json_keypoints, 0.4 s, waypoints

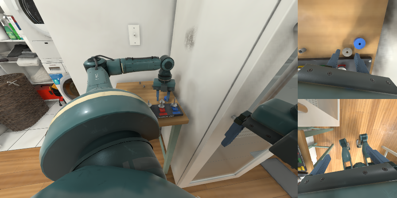R 283 56 167, 0 0 -100, 0 -100 0, 110. L 341 473 33, 0 0 -100, 84 -54 0, 45. Base. Head 65 36. Camera 67 79 378, 34 73 -59, 90 -43 0
{"right": {"points": [282.7, 56.2, 287.2, 282.7, 121.2, 167.2, 282.7, -8.8, 167.2]}, "left": {"points": [341.2, 472.4, 153.2, 368.9, 455.1, 33.2, 313.9, 489.9, 33.1]}, "base": [0.0, 0.0, 0.000], "head": [1.130, 0.630]}

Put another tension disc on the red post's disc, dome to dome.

{"right": {"points": [282.8, 56.3, 287.1, 282.7, 121.3, 167.1, 282.7, -8.7, 167.2]}, "left": {"points": [340.6, 472.7, 135.7, 368.3, 455.5, 15.8, 313.4, 490.3, 15.7]}, "base": [-0.2, 0.1, 0.000], "head": [1.129, 0.630]}
